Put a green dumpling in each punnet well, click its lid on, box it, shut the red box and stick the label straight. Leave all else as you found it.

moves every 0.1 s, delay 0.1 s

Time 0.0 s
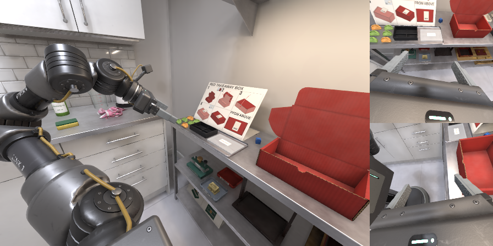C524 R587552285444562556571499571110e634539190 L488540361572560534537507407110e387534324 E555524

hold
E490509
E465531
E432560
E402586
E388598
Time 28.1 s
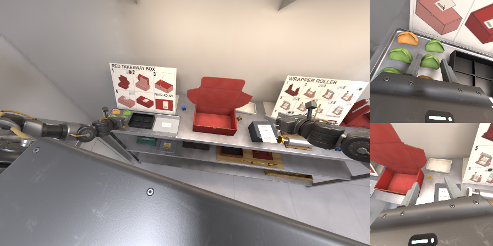C557 R608627344483558580598500521063e653581234 L397675375504564576600500494047e361582297 E517557

L523477502494502500500
L538486504490503501500
L547496505488504501500
L546502505488505501500
L537503504490504501500
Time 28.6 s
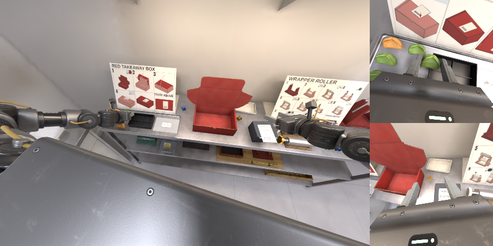C557 R608627344483558580598500521063e653581235 L412667377507574567599500490046e361577301 E517557

L522502502493502501500
L510501500
hold
hold
hold
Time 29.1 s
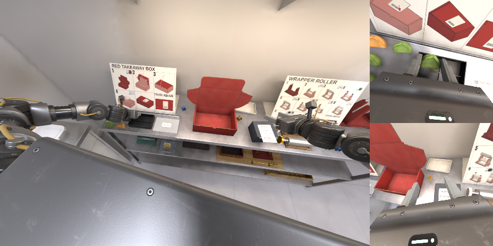C557 R608627344483558580598500521063e653581235 L421668378508579561599500487046e366580307 E517557

hold
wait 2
L499500499
L500501499
L500501499
hold
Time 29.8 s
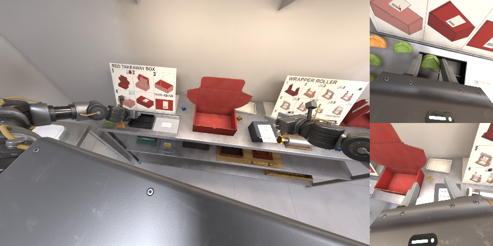C557 R608627344483558580598500521063e653581235 L420668377508579561599500487046e365580306 E517557

hold
L501506500
L501513501
L501516501
L500515500
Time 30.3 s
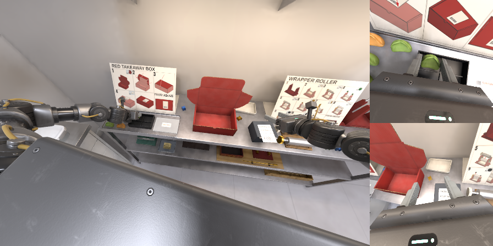C557 R608627344483558580598500521063e653581235 L421671378508579561599500487046e366581307 E517557

L500513499
L500511499500500500510
L500507500
hold
L500501500
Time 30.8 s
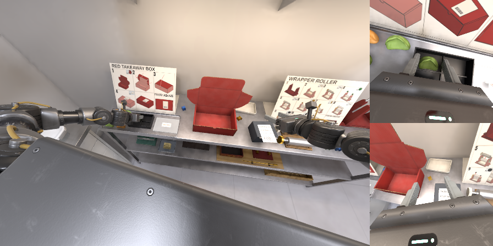C557 R608627344483557580598500521063e653581235 L421677378508579561599500487056e368585307 E517557

hold
hold
hold
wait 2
L500491500
L500481500
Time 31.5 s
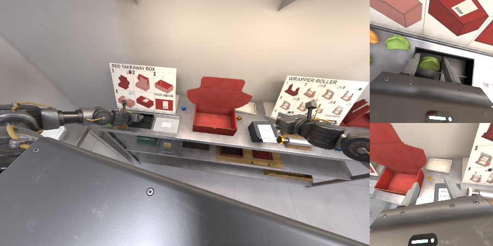C557 R608627344483558580598500521063e653581235 L421677378508579561599500487056e368585307 E517557

L500471501
L498470500
L489476501500497500500
L476486502500495500500
L462498504500492500500
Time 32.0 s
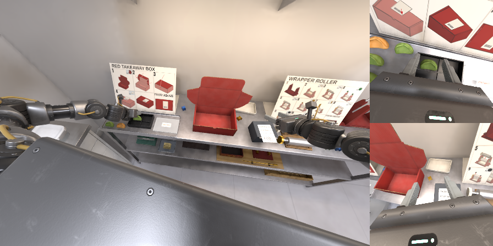C557 R607627344483557580598500521063e653581235 L419665378507579561599500488056e364578306 E517557

L454504505500490500500
L458507504500491500500e493490494
L470505503500494500506
L484502501500497500500
hold
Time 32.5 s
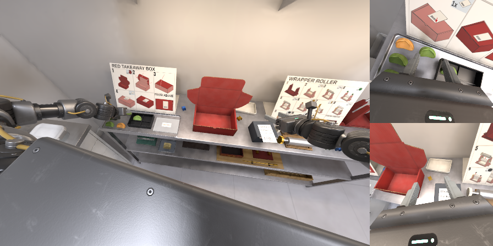C557 R608627344483558580598500521063e653581235 L401666380499579562600500502056e361573302 E517557

hold
hold
hold
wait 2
L499509504
L499518508
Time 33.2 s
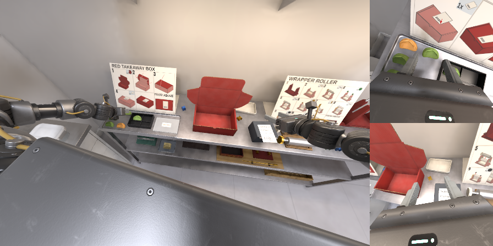C557 R608627344483558580598500521063e653581234 L399666379499579561600500503062e360573302 E517557

L499521511
L500518512
L504511509
L508505504
L507500501
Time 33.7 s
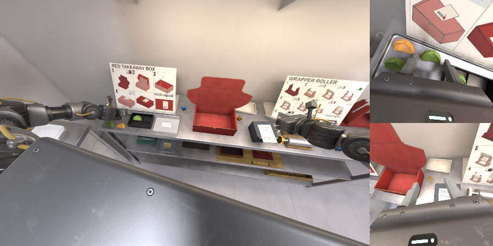C557 R608627344483558580598500521063e653581234 L400674384499579561600500502062e364579305 E517557

L503500500
L497501501
L494503502
L493505503
L495507505
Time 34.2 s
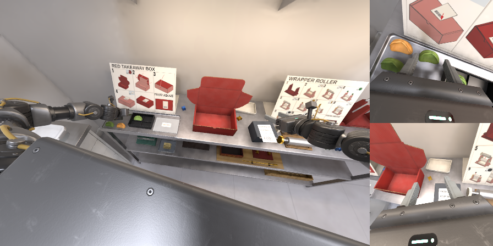C557 R608627344483558580598500521063e653581235 L400675385498579561600500503062e365580306 E517557

L497508507
L499508507
L500506505
hold
hold
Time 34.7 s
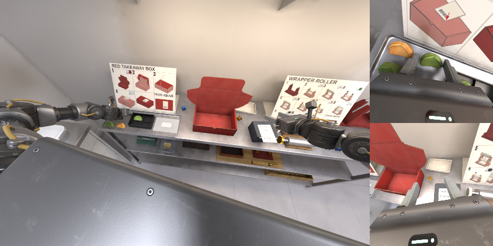C557 R608627344483558580598500521063e653581234 L399679388499579561600500502062e367583307 E517557

L499500499500499500497
L500500499500499500496
L500500500
hold
L500499500500500500497
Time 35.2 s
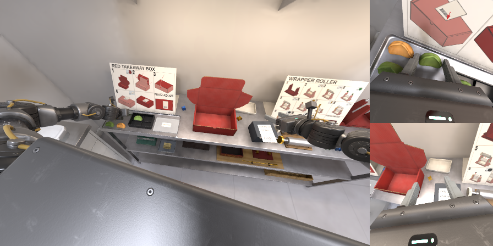C557 R608627344483558580598500521063e653581235 L399679388498579561600500503058e367583307 E517557

L500499500
hold
L500500500500500500497
hold
hold
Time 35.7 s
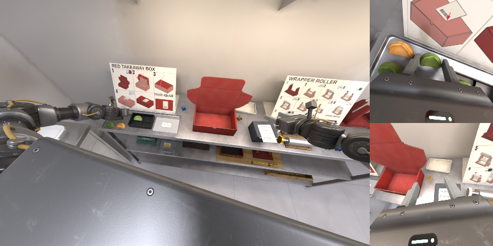C557 R608627344483558580598500521063e653581235 L399679388498579561600500503054e367583307 E517557

L500500500500500500497
hold
hold
L500499500500500500497
hold
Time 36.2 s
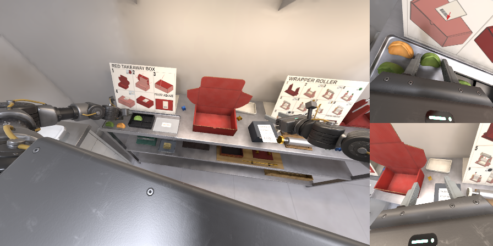C557 R608627344483558580598500521063e653581235 L399679388498579561600500503051e367583307 E517557

hold
L500498500
L500495500500500500497
L500487500500500500496
L500477500500501500508
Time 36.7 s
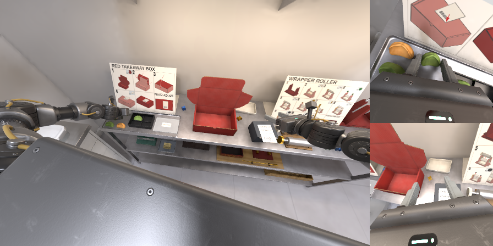C557 R608627344483558580598500521063e653581234 L399678388498579561600500503048e367582307 E517557

L507472497
L518472493498502500497
L533480490497503500500
L533489490496504501500
L521498494
